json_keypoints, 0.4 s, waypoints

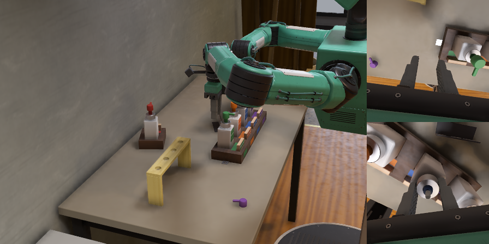R 455 -14 141, 0 0 -100, 75 -66 0, 34. L 437 294 215, 0 0 -100, 6 -100 0, 30. Base. Camera -105 1645 867, 40 -81 -43, -90 -43 -3
{"right": {"points": [455.3, -14.2, 261.1, 434.8, 3.8, 141.1, 475.6, -32.0, 141.1]}, "left": {"points": [436.3, 293.7, 334.6, 438.4, 268.8, 214.6, 435.2, 319.1, 214.7]}, "base": [0.0, 0.0, 0.000]}

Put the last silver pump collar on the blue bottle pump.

{"right": {"points": [455.5, -14.7, 254.7, 448.0, -7.8, 134.7, 463.0, -21.1, 134.6]}, "left": {"points": [436.1, 293.6, 334.6, 438.5, 268.8, 214.5, 435.2, 319.1, 214.7]}}
